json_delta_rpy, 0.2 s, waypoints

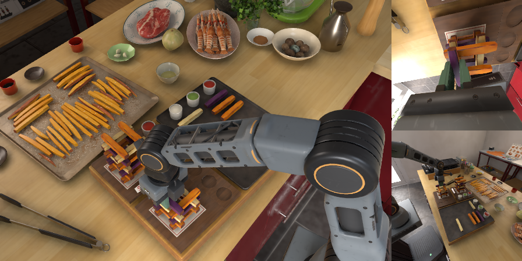R 471 48 157, 0 1 -100, -25 -97 -1, 14. Camera 196 384 930, 31 -54 -78, -87 -49 -1

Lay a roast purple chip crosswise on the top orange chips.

{"arm": {"position": {"x": 0.2, "y": 0.1, "z": -4.2}, "rotation": {"roll": -0.4, "pitch": 0.3, "yaw": 0.0}, "grip": 0.28}}
